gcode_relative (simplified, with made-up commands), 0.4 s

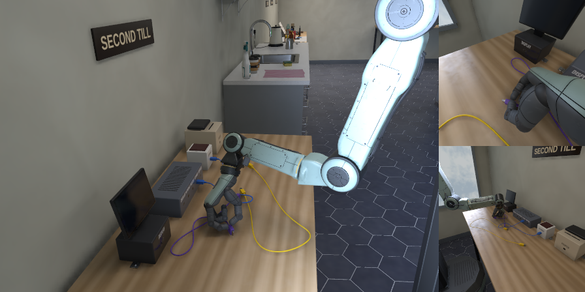R 490 -2 16, -44 26 -86, 81 54 -25, 0, tips 24 45 127, 24 69 131, 8 53 89, -14 49 80. Base. Camera 228 865 668, 29 -88 -38, -96 -29 -5

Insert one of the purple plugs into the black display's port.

G91 G1 X-10.0 Y-7.1 Z-1.4 A2.3 B-3.4 C-0.1 S0.0
M100 (thumb) -1.5 -1.8 2.0
